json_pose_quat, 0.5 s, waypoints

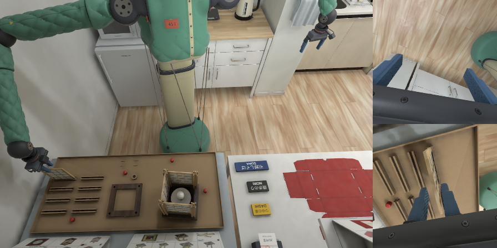R 503 -808 180, 0 0 -100, -98 22 0, 24. L 149 846 317, 0 0 -100, 0 -100 0, 110. Base. Camera 1086 -187 1146, -56 11 -82, 24 97 -3
{"right": {"position": [0.503, -0.808, 0.180], "rotation": [0.001, -0.624, 0.781, -0.001], "gripper": 0.024}, "left": {"position": [0.149, 0.846, 0.317], "rotation": [0.001, 1.000, 0.000, -0.001], "gripper": 0.110}, "base": [0.000, 0.000, 0.000]}

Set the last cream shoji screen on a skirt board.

{"right": {"position": [0.503, -0.809, 0.160]}}
